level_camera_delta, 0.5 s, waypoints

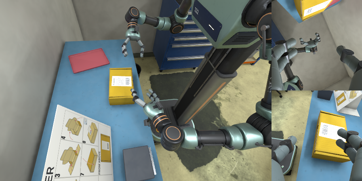R 20 489 618, 8 53 -84, -94 -23 -24, 80, tips 0 -49 146, 12 48 147, -12 47 147. L 59 485 343, -39 17 91, -83 -49 -27, 80, tips 0 49 145, 12 -48 147, -12 -48 147. Base. Camera 662, 5 81 59, 100 -6 0

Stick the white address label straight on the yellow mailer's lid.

done
